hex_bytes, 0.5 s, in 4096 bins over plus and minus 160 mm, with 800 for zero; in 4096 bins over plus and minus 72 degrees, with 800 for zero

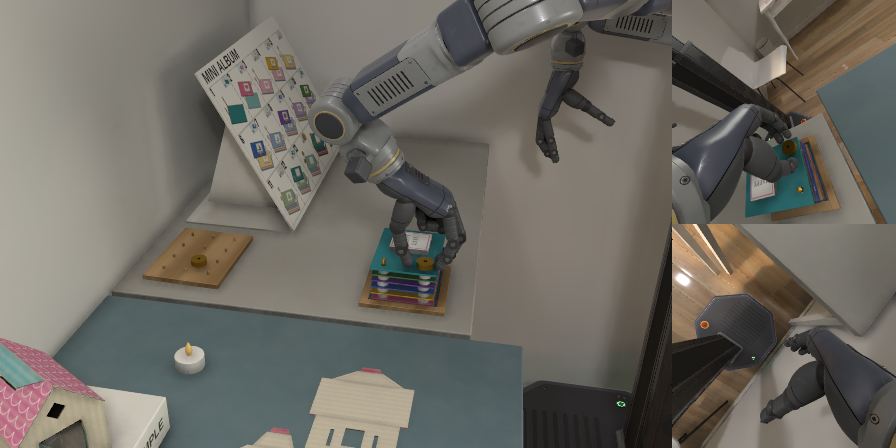R 463 523 1350, 62 76 -18, -76 64 9, 96, tips 15 -12 123, 21 106 124, 4 106 125, -13 107 122, -28 104 102. L 122 528 911, 2 100 0, -100 2 8, 30, tips 15 -25 124, 24 -70 125, 6 -69 125, -10 -41 64, -21 -39 58. Base. Camera 1401, 0 46 89, 100 0 0

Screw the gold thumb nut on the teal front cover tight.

8057FF80080080080000080080080080080080080080080080080080080080080080A7FE7FB7FC7E31ABAF88008008008008008008008008008008018177FA7FF80D800800800
